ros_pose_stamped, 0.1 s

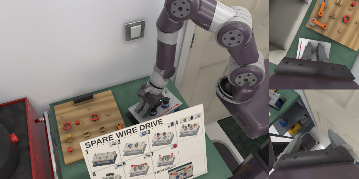R 271 -234 188, 32 59 -74, 82 -56 -9, 94. L 186 490 92, -13 43 -89, 96 27 -1, 22. Base. Camera -293 706 884, 59 -23 -77, -36 -93 0
right_pose: {position: {x: 0.2708, y: -0.2342, z: 0.1883}, orientation: {x: -0.833, y: -0.421, z: -0.296, w: 0.204}}
right_gripper: {position: 0.0940}
left_pose: {position: {x: 0.1865, y: 0.4901, z: 0.0924}, orientation: {x: -0.589, y: -0.774, z: -0.137, w: 0.186}}
left_gripper: {position: 0.0217}
base: {forward: 0.0000, left: 0.0000, turn_left: 0.000}

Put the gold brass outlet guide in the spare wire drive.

right_pose: {position: {x: 0.2709, y: -0.2340, z: 0.1883}, orientation: {x: -0.833, y: -0.421, z: -0.296, w: 0.204}}
left_pose: {position: {x: 0.1860, y: 0.4907, z: 0.1035}, orientation: {x: -0.589, y: -0.774, z: -0.137, w: 0.186}}
base: {forward: -0.0001, left: 0.0000, turn_left: 0.000}
